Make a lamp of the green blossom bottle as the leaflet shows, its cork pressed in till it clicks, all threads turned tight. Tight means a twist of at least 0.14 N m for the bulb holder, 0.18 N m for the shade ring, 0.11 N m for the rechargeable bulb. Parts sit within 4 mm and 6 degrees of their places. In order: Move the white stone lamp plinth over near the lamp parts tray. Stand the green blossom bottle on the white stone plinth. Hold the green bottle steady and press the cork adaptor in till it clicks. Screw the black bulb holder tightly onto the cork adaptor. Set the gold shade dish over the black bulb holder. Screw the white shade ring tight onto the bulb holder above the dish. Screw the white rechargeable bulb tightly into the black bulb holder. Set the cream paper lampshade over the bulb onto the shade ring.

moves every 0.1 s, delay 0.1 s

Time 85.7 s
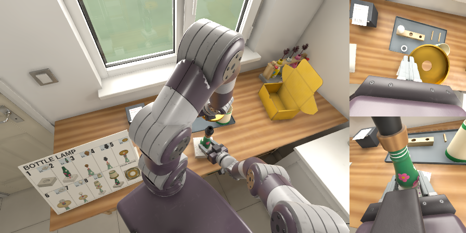C556 R539707351455546576586500551055e562617279 L528655357487588546596499528003e514542308 E550556

L496509472
L498509483499501500500
L499508490
L500506494
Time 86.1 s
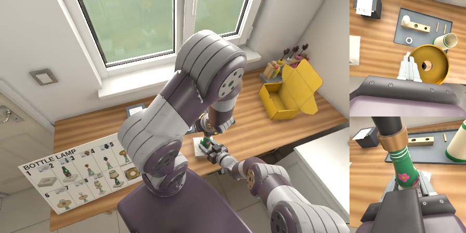C556 R539707351455547576586500551055e562617279 L526660346487588545596500527003e515544305 E550556

L500503497
L500500498
hold
L500499498
hold
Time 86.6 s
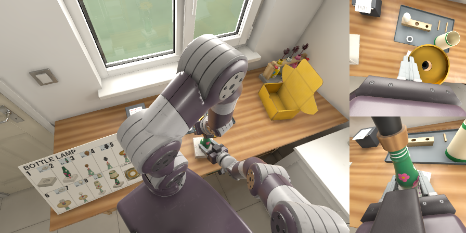C556 R539707351455547576586500551055e562617279 L526661346488588545596500527003e515545305 E550556

hold
L500500498500500501500
L500502498500500503500
L501504498500500504500
L501504498499500503500
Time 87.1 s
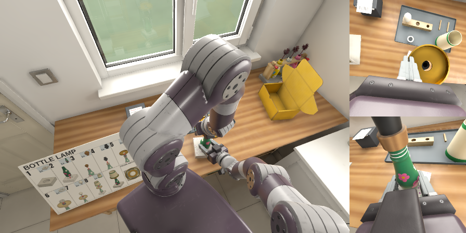C556 R539707351455547576586500551055e562617279 L526662346484588545596504527003e518546306 E550556

L500504498499500502500
L499504499
L500505498
L500504498
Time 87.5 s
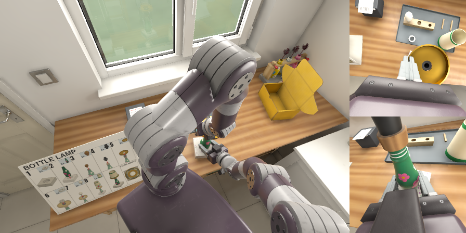C556 R539707351455547576586500551055e562617279 L526665346482588544596506527003e520548308 E550556

L500504498
L500504498
L500504498
L500504498
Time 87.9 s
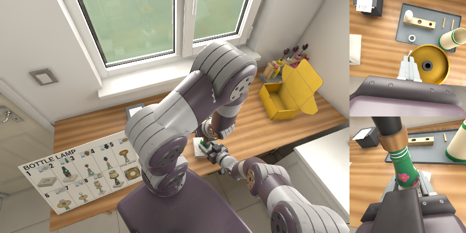C556 R539707351455547576586500551055e562617279 L526667346482588544596506527003e521550309 E550556

L500504499
L500504499
L500504498
L500504498
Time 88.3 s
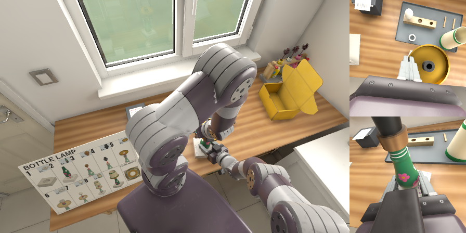C556 R539707351455547576586500551055e562617279 L527670346482588544596506527003e522552309 E550556

L499503498
hold
hold
hold
L500500498500500500519
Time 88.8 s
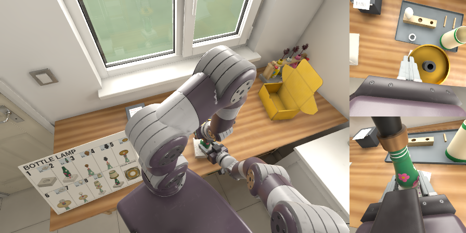C556 R539707351455547576586500551055e562617279 L526671346483588544596506527003e522553310 E550556

hold
L500499499
hold
L499491499500500500505
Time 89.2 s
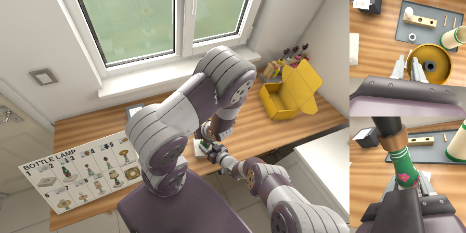C556 R539707351455547576586501551055e562617279 L526671346483588544596505527022e522553310 E550556

L499478499
L494465502498498500519
L485455509496494499500
L476454516496490498513
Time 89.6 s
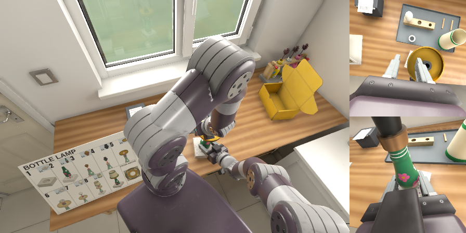C556 R539707351455546576586500551055e562617279 L524659347482589542596505529046e514541307 E550556

L469458521496488496500
L470472525498489496500
L476490527500491497500
L487510529501495499500
